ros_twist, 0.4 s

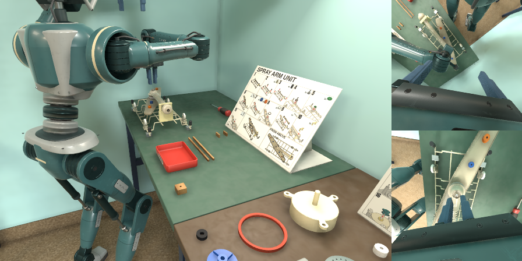R 393 -76 170, 1 1 -100, 96 -29 1, 19. L 351 -27 493, 0 2 -100, -1 100 2, 110. Base. Camera -558 -864 466, 79 45 -42, 50 -87 0

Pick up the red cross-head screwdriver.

right_twist: {linear: {x: 0.000, y: 0.000, z: 0.000}, angular: {x: 0.00, y: 0.00, z: 0.00}}
right_gripper: {position: 0.019}
left_twist: {linear: {x: 0.000, y: 0.000, z: 0.000}, angular: {x: 0.00, y: 0.00, z: 0.00}}
left_gripper: {position: 0.110}
cmd_vel: {linear: {x: -0.040, y: -0.045}, angular: {z: 0.075}}
